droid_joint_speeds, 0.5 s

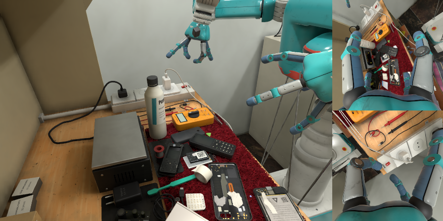R joints 80 52 -51 110 77 -103 144, 494 -186 158, 28 -2 -96, 26 -96 10, 26, tips 0 -24 112, 96 0 108, 0 16 111, -95 0 110. L joints 47 62 -12 114 -76 79 -118, 456 209 207, 19 -72 -67, -98 -19 -7, 126, tips 0 73 123, 73 0 123, 0 -73 123, -73 0 123. Torso joints 314. Camera 752 512 411, -19 -83 -52, -96 26 -7

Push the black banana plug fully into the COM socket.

[0.30, -0.48, -0.55, -0.75, 0.11, 0.02, 0.26, 0.86, 0.000, 0.009, -0.002, 0.000, 0.000, 0.000, 0.000, -0.004, -0.002, 0.000, 0.000, 0.000, 0.00, 0.00, 0.00, 0.00, 0.00, 0.00, 0.00, 0.00, 0.000, 0.000, 0.000, 0.000, 0.000, 0.000, 0.000, 0.000, 0.000, 0.000, 0.000, 0.000, 0.001]
